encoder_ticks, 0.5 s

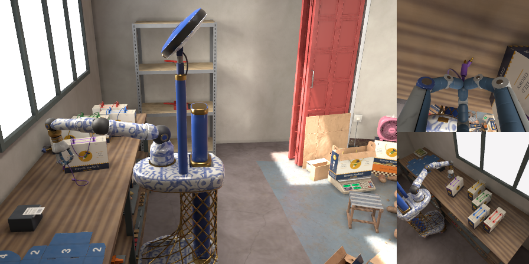R joints -25 70 -68 59 58 93 81, 620 -12 120, -19 4 -98, -33 -94 3, 0, tips 0 -8 133, 8 6 133, -5 3 132. Torso joints 572. Base. Camera -44 1896 1039, -5 -93 -36, -100 6 -1
1768,2849,1278,2714,2712,3106,2975,0,0,-8,133,8,6,133,-5,3,132,572,0,0,2048

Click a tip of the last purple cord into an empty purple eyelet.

1729,2694,1248,2743,2638,3118,2594,0,0,-2,129,1,1,128,-1,0,128,573,0,0,2048
